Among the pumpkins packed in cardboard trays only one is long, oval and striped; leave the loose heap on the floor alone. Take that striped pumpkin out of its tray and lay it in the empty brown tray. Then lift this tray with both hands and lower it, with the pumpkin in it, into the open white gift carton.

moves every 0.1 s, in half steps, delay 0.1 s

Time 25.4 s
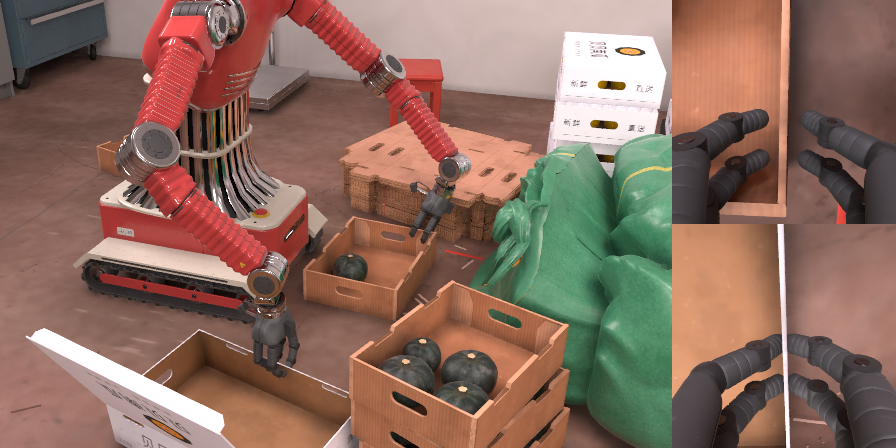C527 R470751586506599508555490583000t518495646i518508646m482508646r482495646e409633594 L562762755466593510539505592024t518520646i518480646m482480646r482520646e532650783

R514488573505502497500
R527498581502504499500
R537498581
R545496576499504498500
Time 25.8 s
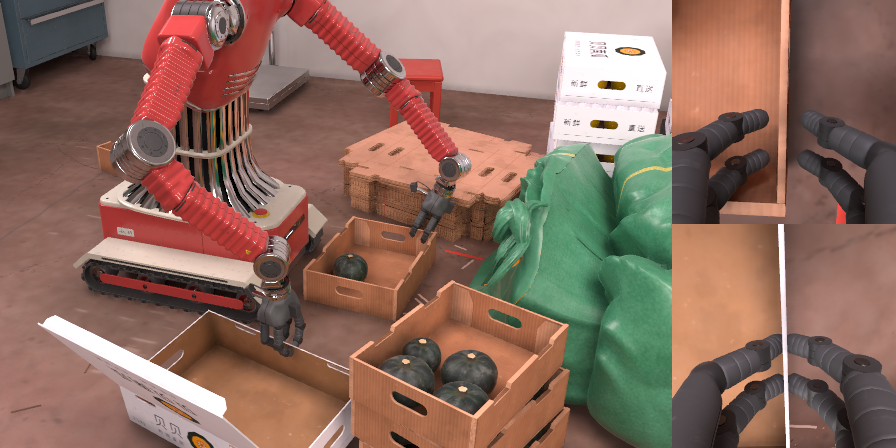C527 R476750605507599510557487581000t518495646i518508646m482508646r482495646e409636595 L562762755466593509539505592024t518520646i518480646m482480646r482520646e532650783

R553496573499504498500
R559496564499504498500
R561496560499506498500
R565496559500508500500
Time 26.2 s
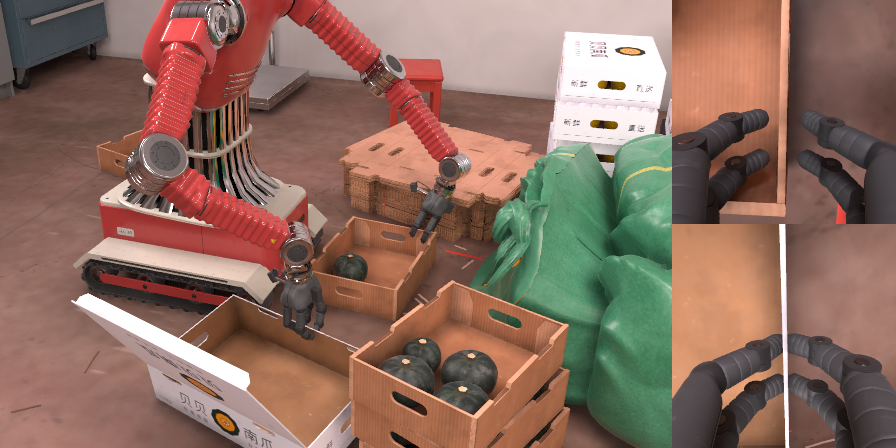C527 R487750617508599510559487579000t518495646i518508646m482508646r482495646e415645600 L562762755466593509539505592024t518520646i518480646m482480646r482520646e532650783

R568496555500508500500
R568496553499508498500
R572496555501510497500
R572496555501512497500i500469480m500466478r500528480
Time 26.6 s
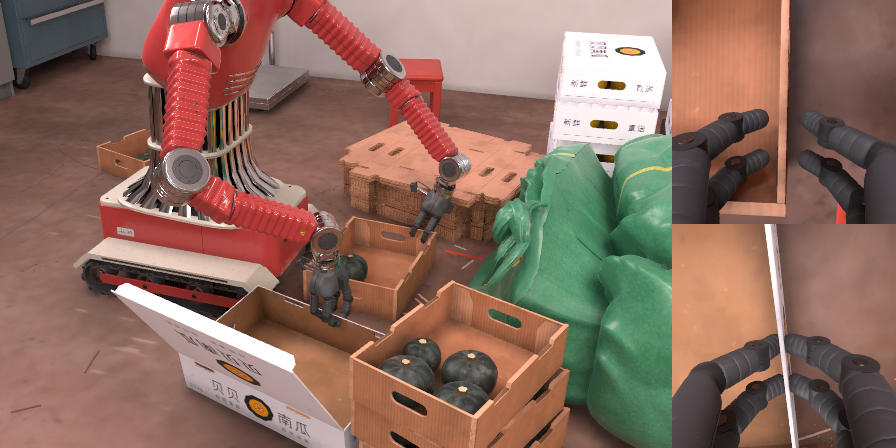C527 R500751628506599509564489576000t518492648i518504645m482508646r482495646e425654607 L562762755466593509539505592024t518520646i518480646m482480646r482520646e532650783

R584490566501514494500t500528484i500470480m500468479r500531479
R574500561496514501500
R555520547493514505500
R536526534490508507500i500469478m500469479r500532478
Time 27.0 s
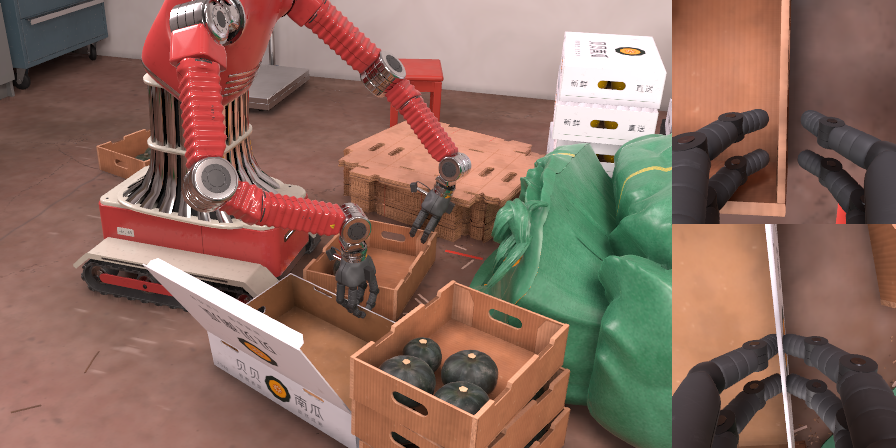C527 R516752640507600506571491569000t518492648i518505645m482507646r482494646e439662617 L562762755466593509539505592024t518520646i518480646m482480646r482520646e532650783

R519530521490504510500
R508526509491502508500
R506516505493500505500
R501506502
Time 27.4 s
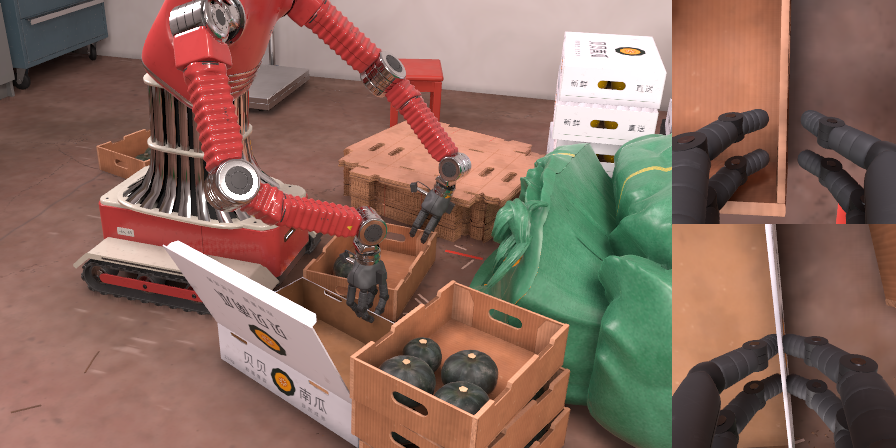C527 R519758643500600499572500569000t518492647i518505645m482507645r482494646e447665624 L562762755466593509539505592024t518520646i518480646m482480646r482520646e532650783

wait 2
Rt500514493i500483491m500483491r500517491
Rt500499500i500499500m500499500r500501500
R500496500501500502500i500501500m500501500r500499500
hold
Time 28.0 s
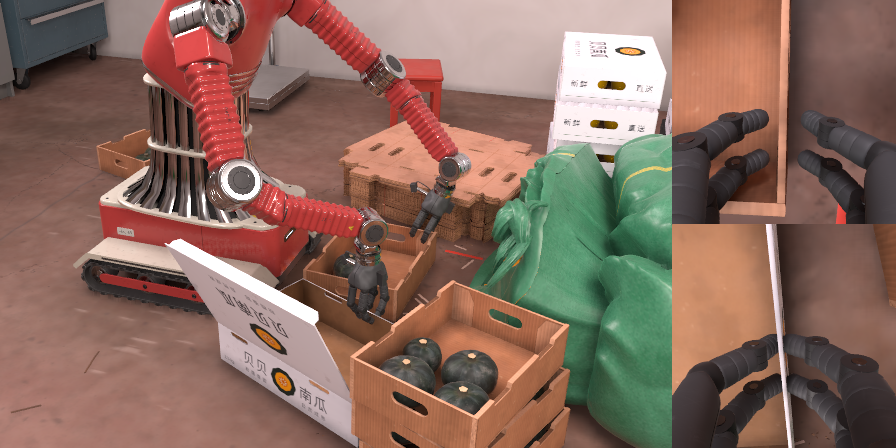C527 R519758643500600499572500569000t518491648i518506646m482508646r482493647e447665624 L562762755466593509539505592024t518520646i518480646m482480646r482520646e532650783

Rt500500499r500500499
R500498500t500499499i500500499m500500499r500500499
Rt500495500i500504500m500504500r500496500
Rt500492499i500510500m500510500r500491500
Rt500491499i500513501m500514501r500488500
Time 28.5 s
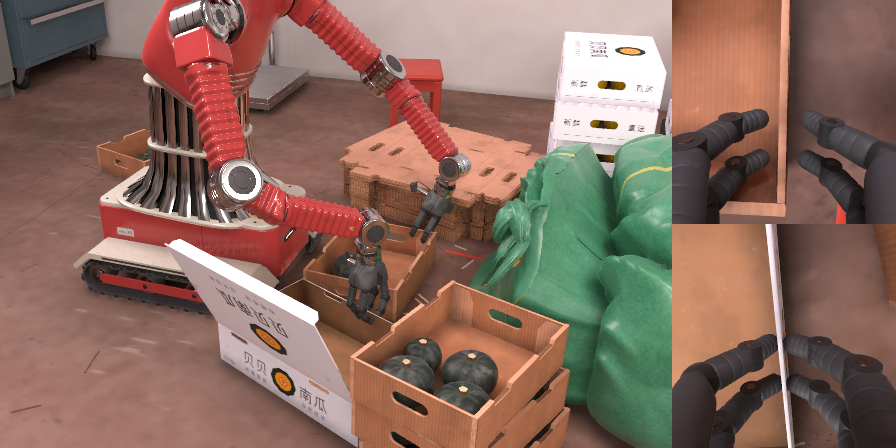C527 R519758643500600500572500569006t518487647i518509646m482511646r482490646e447665624 L562762755466593509539505592024t518520646i518480646m482480646r482520646e532650783

Ri500509501m500509501r500491500
Rm500503501
Rr500499500
Ri500501500
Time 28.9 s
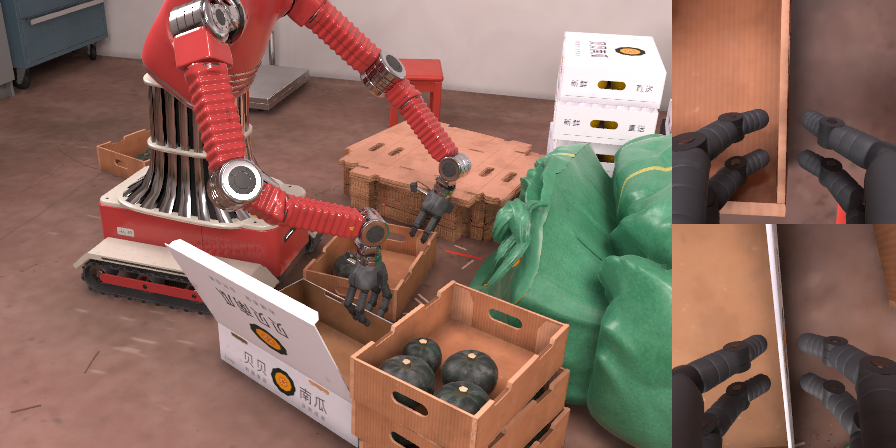C527 R519758643500600500572500569024t518479646i518520647m482520647r482480646e447665624 L562762755466593509539505592024t518520646i518480646m482480646r482520646e532650783

hold
R500496500t500501500
R500494500
R500488500
R500480500
R498470501
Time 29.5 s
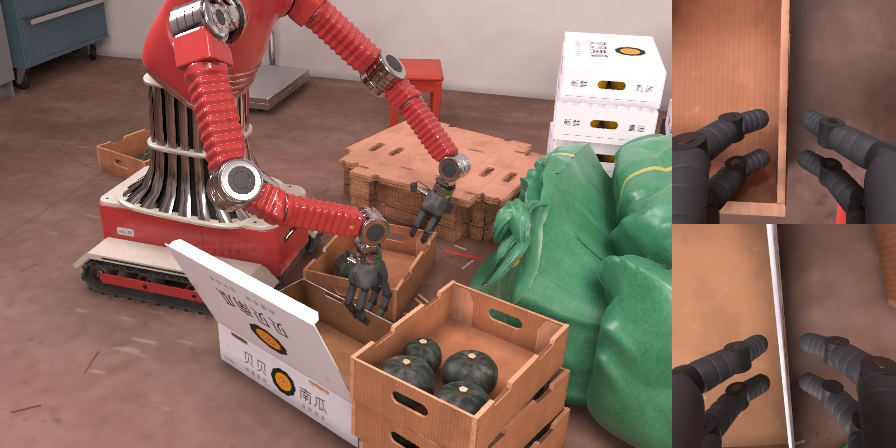C527 R519756643500600500572500569024t518480646i518520647m482520647r482480646e447664624 L562762755466593509539505592024t518520646i518480646m482480646r482520646e532650783

R496458505500498500500
R489456522498494501500
R476462550497488502500e491496494
R465476573497482502500
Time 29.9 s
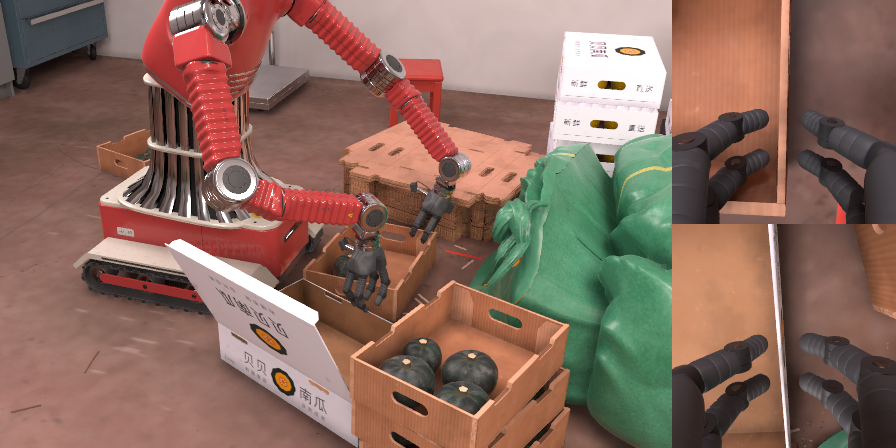C527 R517748648499600499569501572024t518480646i518520647m482520647r482480646e444663621 L562762755466593509539505592024t518520646i518480646m482480646r482520646e532650783

R457488586495478503500
R454496595495476503500
R457498596495476503500
R455498597496476505500
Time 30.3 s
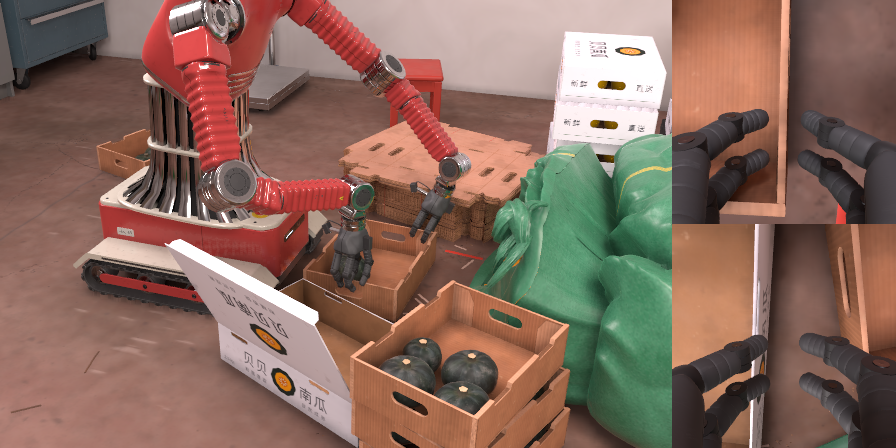C527 R507747668498600495555506583024t518480646i518520647m482520647r482480646e443667627 L562762755466593509539505592024t518520646i518480646m482480646r482520646e532650782

R454498595496476505500
R459510584495478503500
R468532566497482502500
R479546544498490501500
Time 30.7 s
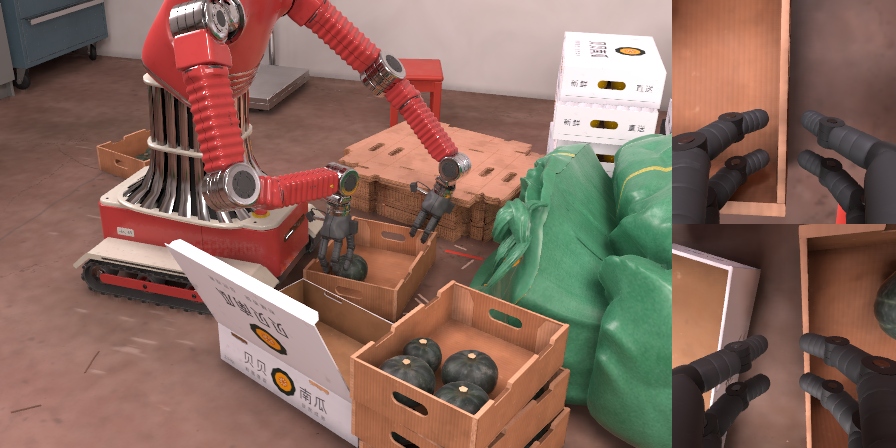C527 R499751686496600491541510591024t518480646i518520647m482520647r482480646e444671636 L562762755466593509539505592024t518520646i518480646m482480646r482520646e532650782

R489548520500496500500
R497542507500498500500
R498532501
R500518500
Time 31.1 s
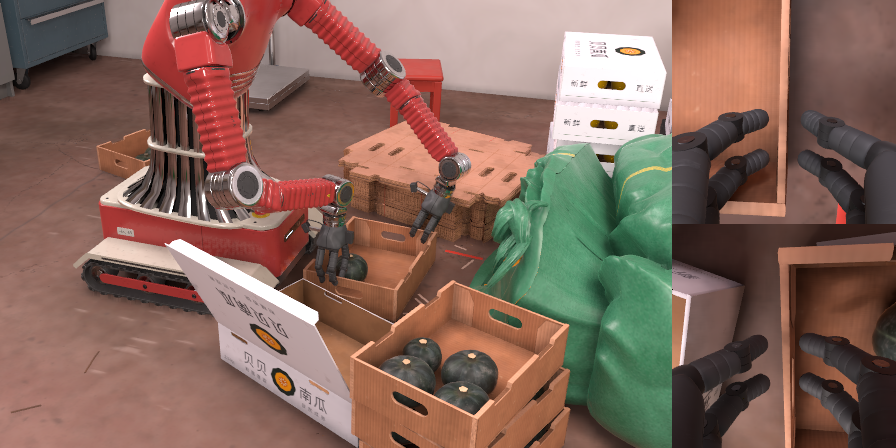C527 R497760689496599490539511592024t518480646i518520647m482520647r482480646e444673641 L562762755466593509539505592024t518520646i518480646m482480646r482520646e532650782

hold
R500500500
R500498500
hold
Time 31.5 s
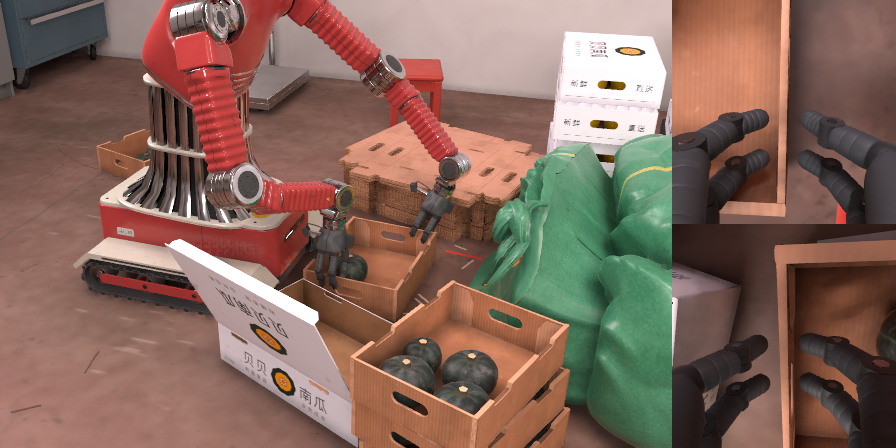C527 R497762689496599490539510592024t518480646i518520647m482520647r482480646e444673641 L562762755466593509539505592024t518520646i518480646m482480646r482520646e532650782

Rt500503500i500497500m500496500r500503500 Lt500497500i500502500m500503500r500497500
Rt500504500i500495500m500494500r500504500 Lt500496500i500504500m500504500r500495500
Rt500504500r500504500 Lt500496500
Rt500504500i500495500m500494500r500504500 Lt500496500i500504500m500504500r500495500
Rt500504500i500495500m500494500r500504500 Lt500496500i500504500m500504500r500495500
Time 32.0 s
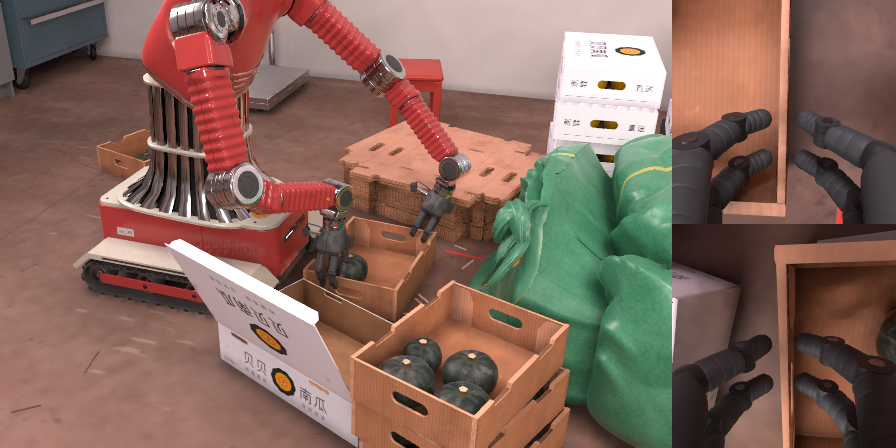C527 R497761689496599490539510592014t518485646i518515647m482514647r482484646e444673641 L562762755466593509539505592015t518515646i518484646m482484646r482515646e532650782

Rt500504500i500495500m500494500r500504500 Lt500496500i500504500m500504500r500495500
Rt500504500i500495500m500494499r500504500 Lt500496500i500504500m500504500r500495500
Rt500504500i500495500m500499499r500505500 Lt500496500i500504500m500504500r500495500
Rt500504500i500500499r500505500 Lt500496500i500504500m500504500r500495500
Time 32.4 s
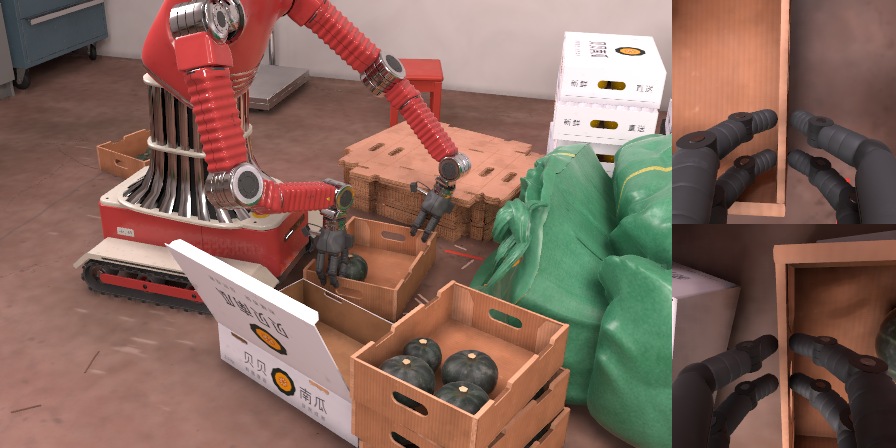C527 R497761689496599491539510592005t518490646i518511647m482510647r482488646e444673641 L562762755466593509539505592007t518511646i518488646m482488646r482510647e532650782

Rt500504500i500501499r500505500 Lt500496500i500504500m500504500r500498500
Rt500499500r500505500 Lt500496500i500499500m500499500r500500499
Rt500504498i500492497m500492497r500506497 Lt500496498i500507497m500507497r500491496
Rt501513493i500478490m500479490r500518490 Lt500487493i500520490m500520490r500478489
Rt501521488i500468482m500468481r500529481 Lt500480488i500532481m500532481r500468481
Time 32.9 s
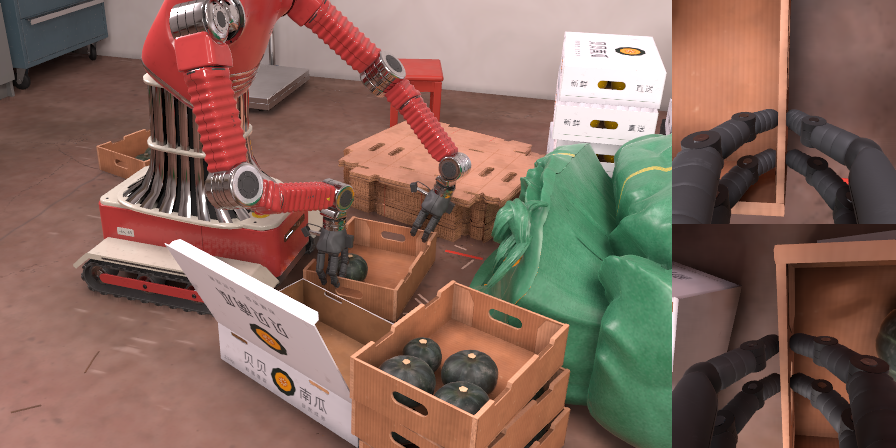C527 R497762689496599490539510592002t518493646i518511646m482511646r482493647e444673641 L562762755466593509539505592002t518507646i518489646m482490646r482508646e532650782

Rt500522487i500467479m500467479r500532478 Lt500478487i500534479m500534479r500466479
Ri500468480m500468480 Lt500479487r500467479
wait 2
Rr500531479
R499488498 L499488498
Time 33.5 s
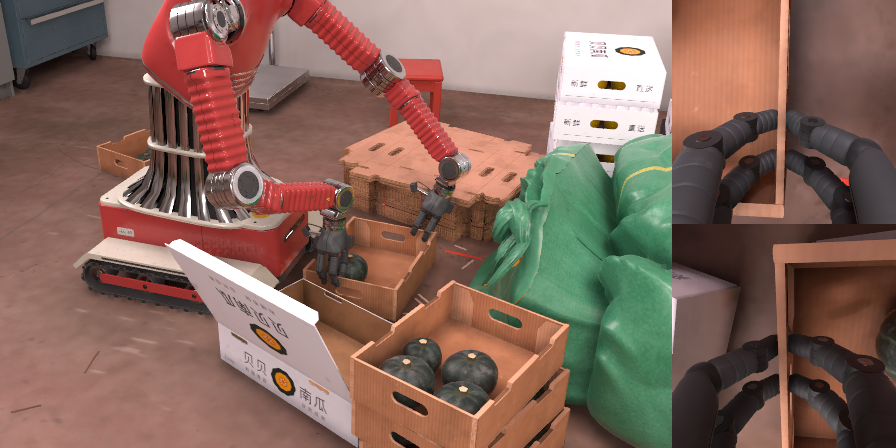C527 R497762689496599491539510592000t518494645i518509646m482509646r482494646e444673641 L562762755466594509539505592000t518506645i518491646m482491646r482506646e532650783

R498476497 L498476497
R497462492 L495460493
R495448489 L495446489e526466545
R492430488e498488465 L494430487e529458548
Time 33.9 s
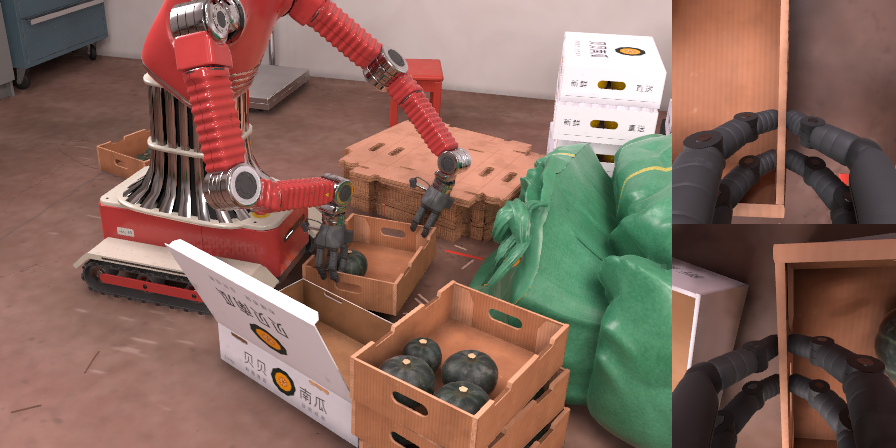C527 R497754687496599491539510592000t518494645i518509646m482509646r482494646e443672637 L561755753467594509539505592000t518506645i518491646m482491646r482506646e536645791

R493414490 L493414490e526454552
R497404482500498500500 L492402488499498503500e524450552
R503404469501494502500 L487402485499494503500
R510422444499486503500 L477420474501486502500
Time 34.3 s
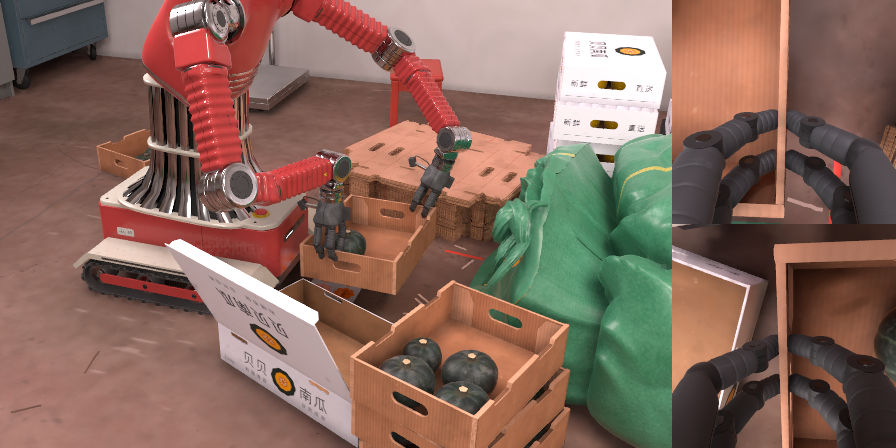C527 R496735683497600491537510592000t518494645i518509646m482509646r482494645e442668628 L559736751466594508537505593000t518506645i518491646m482491646r482506646e541635803

R517448420498478501500 L465446463501480502500
R520474403500474500500 L456472455499474503500
R525486395500472500500 L450486449499472503500
R528494396498472501500 L448492446499472503500e498508490
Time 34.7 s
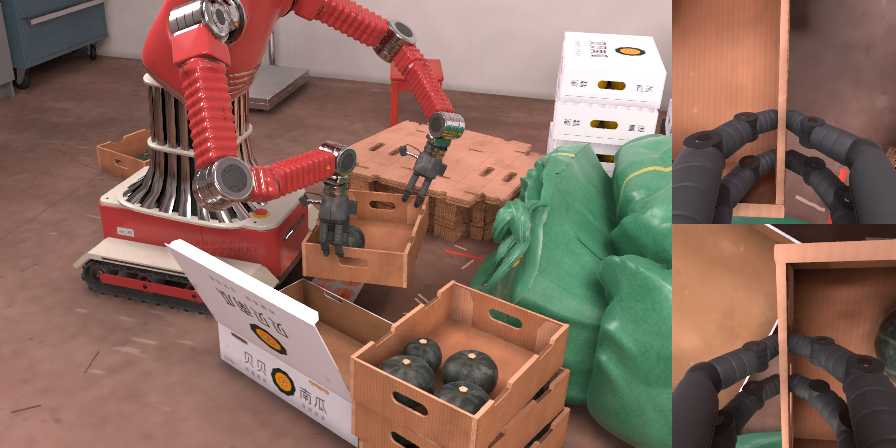C527 R501728663499600490519510598000t518494645i518509646m482509646r482494645e441659614 L550728741465594502520505598000t518506645i518491646m482492646r482506646e541634805

R528496393498470501500 L443494439498470501500
R528496396500470500500 L440496437500470500500
R528494393500468500500 L433496432501468502500
R526496394500468500500 L431496429498468501500
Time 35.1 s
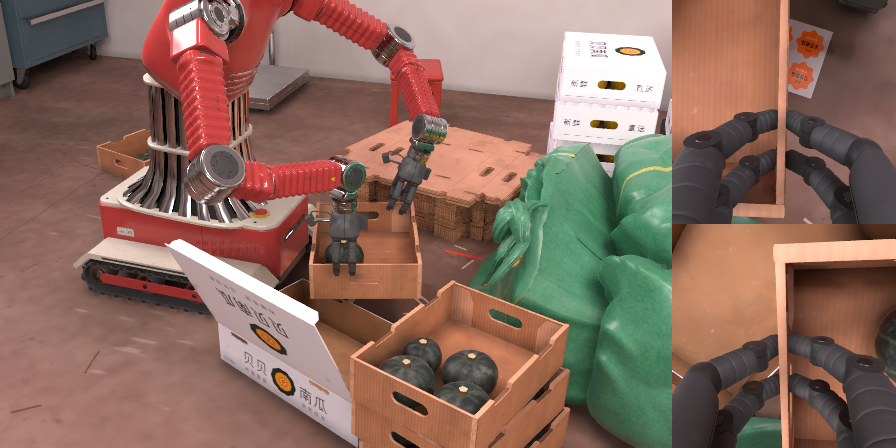C527 R507729640501600490496510599000t518494645i518509646m482509646r482494645e439648603 L537728727465594494496505600000t518506645i518491646m482492646r482506646e539637802

R525494400498468501500 L428496428498468501500e492522471
R524494401498468501500 L423496424498468501500e492524464
R522496405500470500500 L424494421500470500500e489528459
R519496411499470498500 L422496423500470500500e483532454
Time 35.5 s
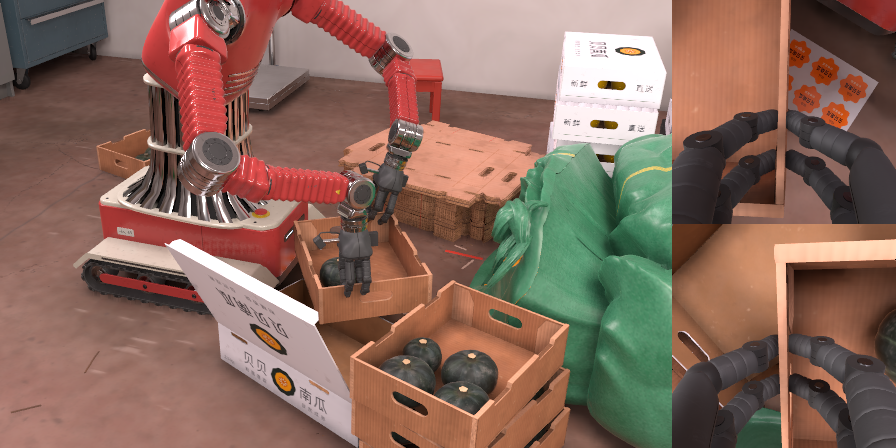C527 R512729618502600491473509596000t518494645i518509646m482509646r482494645e439640597 L521728710468594486473505596000t518506645i518491646m482492646r482506646e537642795

R518494417497470499500t500522487i500467480r500530481 L424496421498470501500e480532450
R516494421498472501500 L427494422498472501500e478532447
R513496423500472500500 L424496419498472501500e473536441
R512494429499472498500 L425496420498474501500e470534438
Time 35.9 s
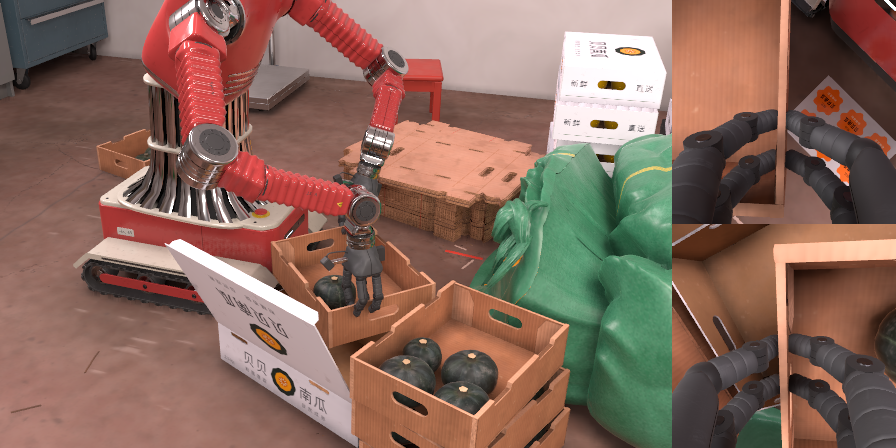C527 R516729601505600492453509588000t518494645i518509646m482509646r482494646e439636594 L505728692472594479453506588000t518506645i518491646m482491646r482506646e532649783

R509494435497474499500 L427496422501474502500i500533479m500533479r500468480
R508496438498474501500 L427494422500474500500
R508494441500474500500 L431494421498476501500
R507494447497478499500 L440496427498478501500
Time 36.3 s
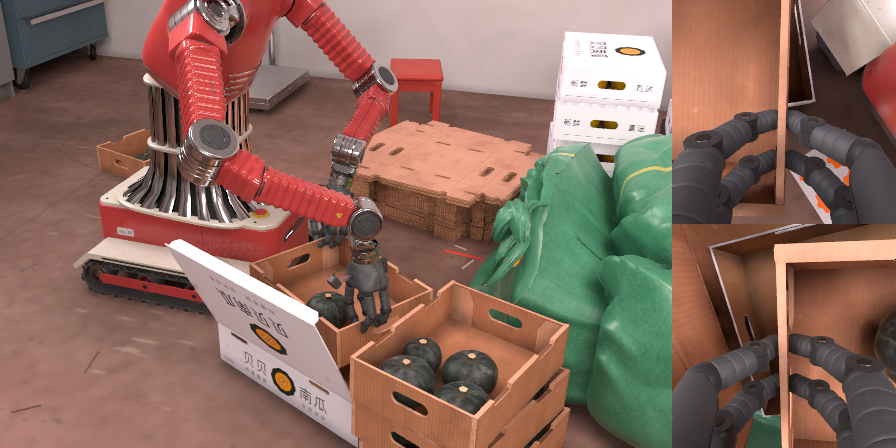C527 R518729587506600493437509577000t518494645i518509646m482509646r482494646e440634593 L489728675476594474437505577000t518506645i518491646m482492646r482506646e523656768

R505494455497482499500 L448496436500480500500e460516442
R504496468499484498500 L460496452500486500500e469508456
R505494475499488498500 L469496463497490499500e476506468
R503494486497494499500 L484498480497494499500
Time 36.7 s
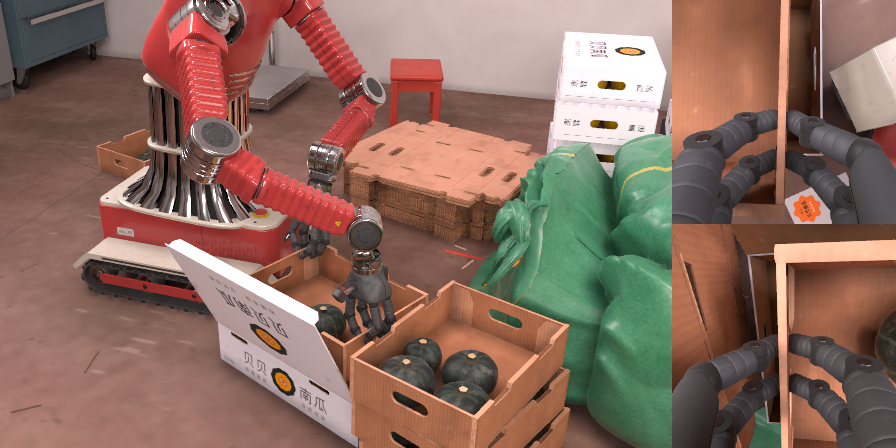C527 R519729579508599494428510569000t518494645i518509646m482509646r482494646e441633593 L480728663479594472428505569000t518506645i518491646m482491646r482506646e516659757

R500494493 L493498493
hold
R500494500500500500500
hold
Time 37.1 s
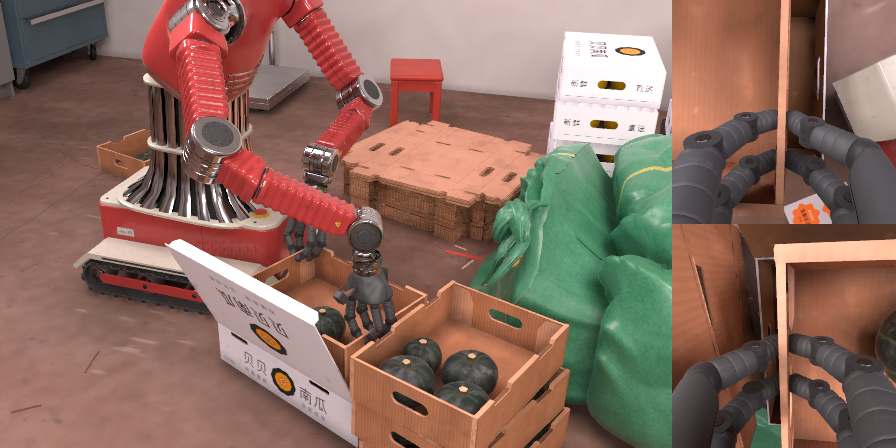C527 R519729579507599493428510568000t518494645i518509646m482509646r482494646e442633593 L479728662480594471427505568000t518506645i518491646m482491646r482506646e515659756

Ri500467479
R499502498 L500504500
R499514498 L500518500
R499534498 L500536500498498501500
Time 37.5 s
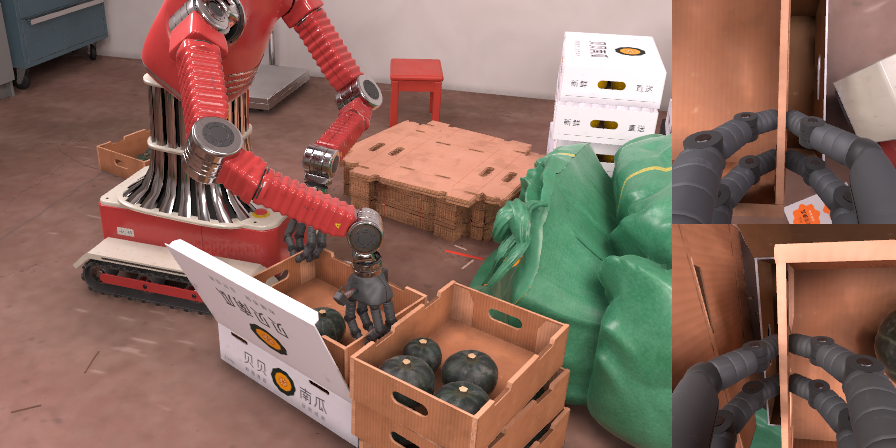C527 R519731578507600493428510568000t518494645i518509646m482509646r482494646e442634593 L479730662480594471427505569000t518506645i518491646m482492646r482506646e514660756

R500550500 L501552502
R500560500497498499500 L499562503500500500500
R500564500 L501566502
R499564498 L498566501e474510487
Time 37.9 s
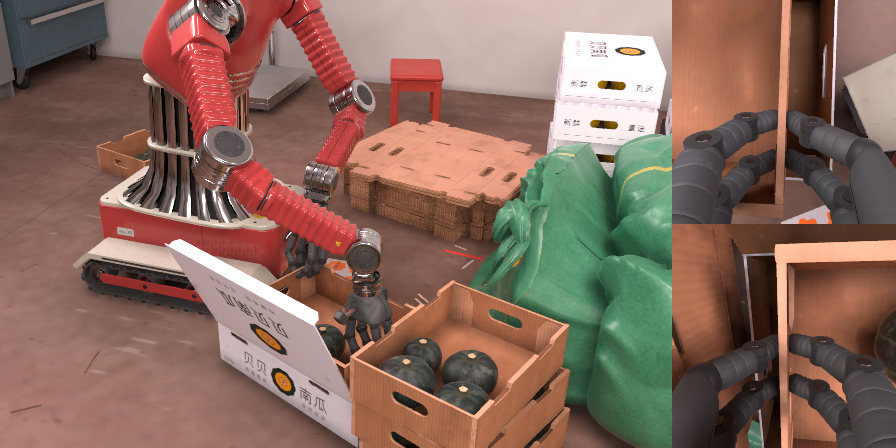C527 R519744578507599493427510568000t518494645i518509646m482509646r482494646e447641599 L479743662480594471427505568000t518506645i518491646m482491646r482506646e508663755

R499562498 L499566503
R500554500 L499558503t500480488i500533478m500533478r500469481
R500544500 L499548503
R500532500 L501534502
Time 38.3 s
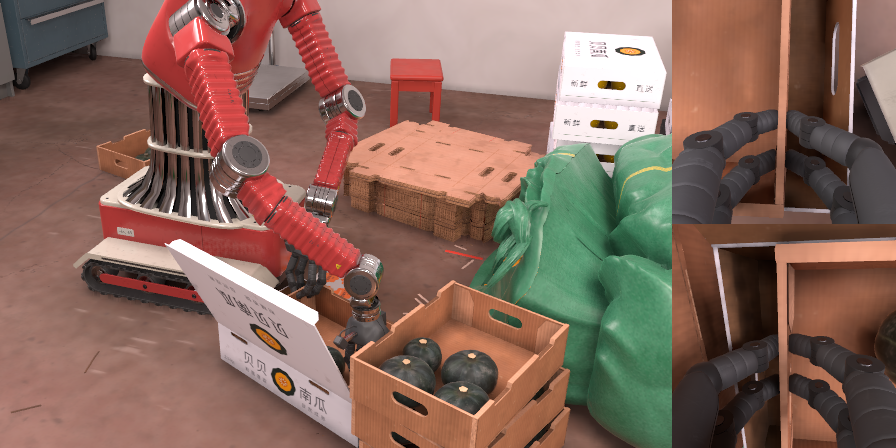C527 R519757578507599493427510568000t518494645i518509646m482509646r482494646e454648607 L479757662480594471427505568000t518506645i518491646m482491646r482506646e502665751

R499520498i501466478m501469481 L501522502
R499510498 L501512502
hold
L498498501
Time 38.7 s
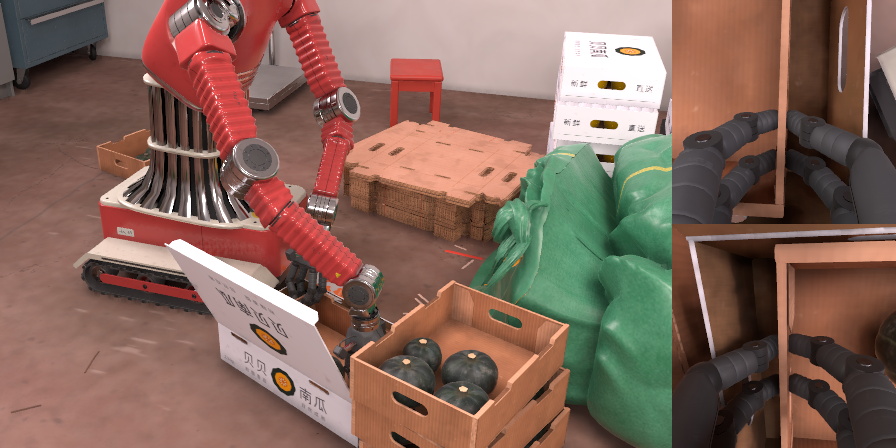C527 R519760578507599493427510568000t518494645i518509646m482509646r482494646e457649610 L479761662480594471427505568000t518506645i518491646m482491646r482506646e500665750

hold
hold
R500498500500500500500t500511494i500481491m500483492r500516492 Lt500489495i500518491m500518491r500483492
Rt500501500i500499500m500499500r500501500 Lt500501500i500501500m500501500r500499500
R498496501t500499500i500501500m500501500r500499500 L501496502i500499500m500499500r500501500
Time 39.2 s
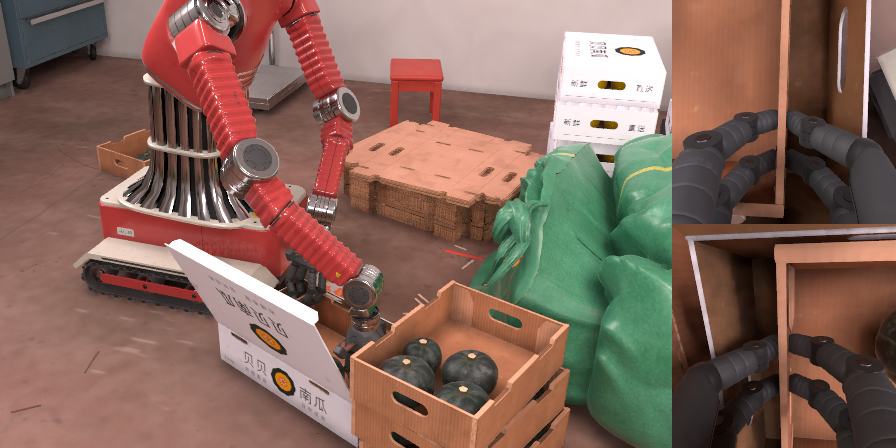C527 R519761578507599493427510568000t518493646i518509646m482509646r482493646e457650611 L479761662480594471427505568000t518506646i518491646m482491646r482507646e500665750

hold
Rt500500499i500500499m500500499r500500499 L502494499t500500499i500500499m500500499r500500499
R497494502t500499499r500500499 L502492499t500501499i500500499m500500499r500500499
R495478503t500495500i500504500m500504500r500496500 L502480499t500505499i500496499m500496499r500504499
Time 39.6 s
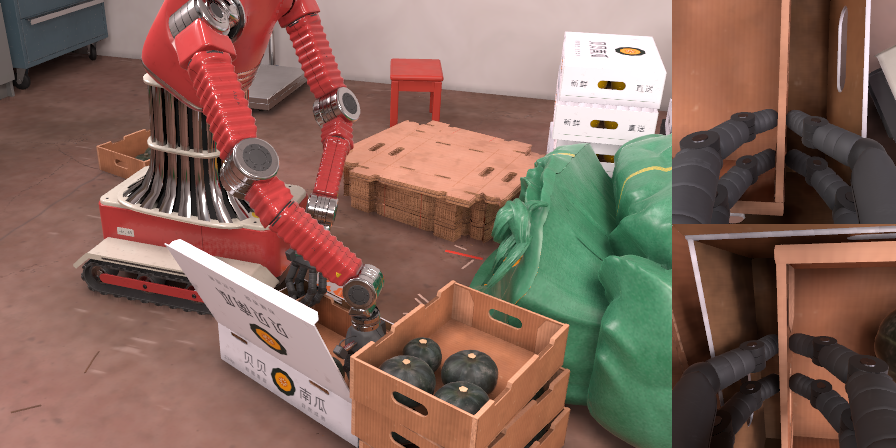C527 R519760578507599493427510568004t518491646i518511646m482511646r482491646e456649610 L479761662480593471427505568004t518509646i518489646m482489646r482509647e500665750

R495458506t500490500i500509500m500509500r500490500 L500464500t500507500i500495500m500495500r500508499
R491436516500504500500t500486501i500512501m500512501r500485500e452462448 L501444504t500506501r500508500e534492518
R488424525502512499500t500487501i500512501m500512501r500486500 L503430508i500498501r500505501e544488525
R492442537503522501500t500493500i500507500r500492500 L506418520t500501501r500501501e548488537
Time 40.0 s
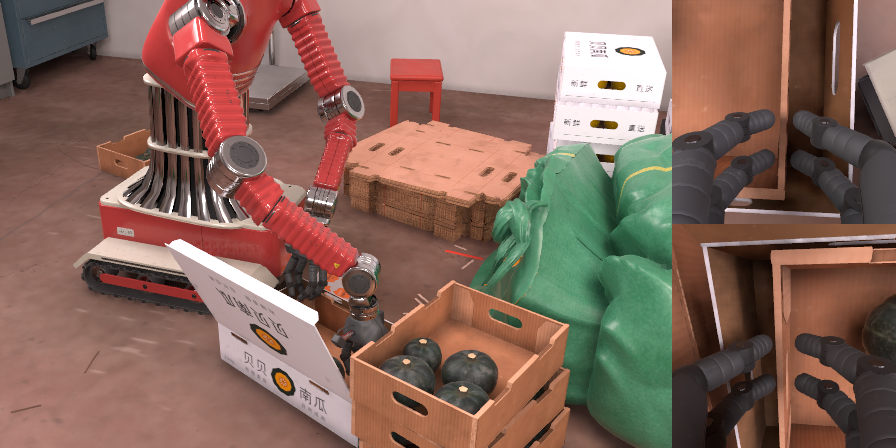C527 R517751581507599492429511570026t518479646i518520646m482520646r482479646e446642600 L480751662480593471427506568015t518515646i518484646m482485646r482516646e507664755

R497472548503532501500t500497500i500504500m500504500 L507412534e549486549
R500490553504538499500 L509412545e550484555
R501494550504538499500 L511414548e546482553
R502498552504536499500 L510424546e540484548
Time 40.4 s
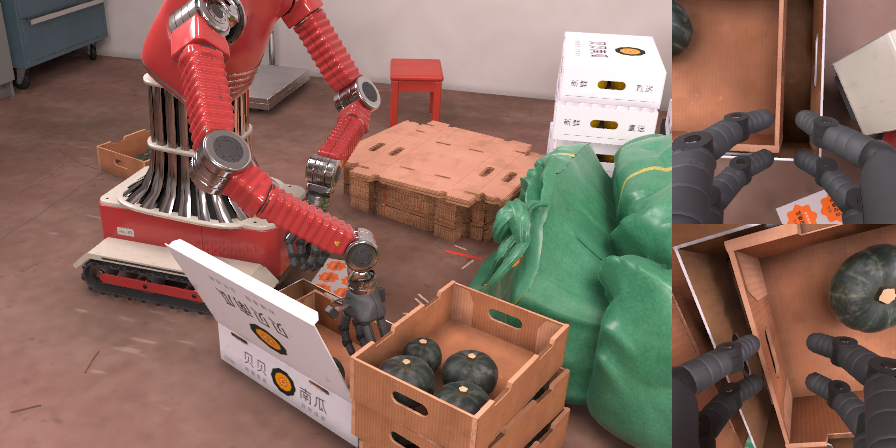C527 R516745591506600493448509585036t518474646i518526646m482526647r482474646e444642599 L481733670480593470427506568016t518516646i518484647m482484646r482516647e517660766

R502496552503538501500 L508434540e535484539
R503496549503538501500 L506450530
R503496549503536501500 L504464519
R502498552504538499500 L502480510
